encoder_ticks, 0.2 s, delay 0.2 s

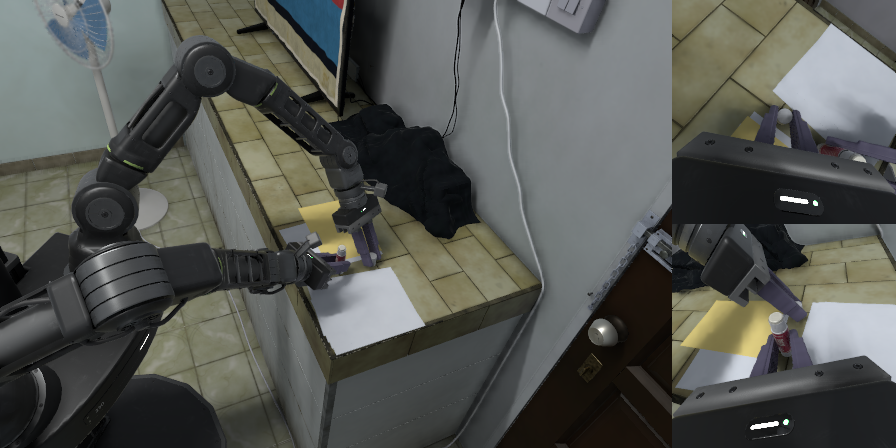R joints -36 67 16 91 18 -21 133, 480 385 32, 44 73 -52, 86 -52 0, 20. L joints 32 25 -6 99 26 34 93, 546 436 20, 45 -23 -87, -45 -89 0, 21. Torso joints 539. Camera 606 -362 857, -14 72 -68, 96 26 8
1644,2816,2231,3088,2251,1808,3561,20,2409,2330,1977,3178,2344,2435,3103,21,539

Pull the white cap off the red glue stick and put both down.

1643,2816,2231,3088,2251,1809,3561,42,2409,2331,1977,3178,2344,2434,3103,42,538
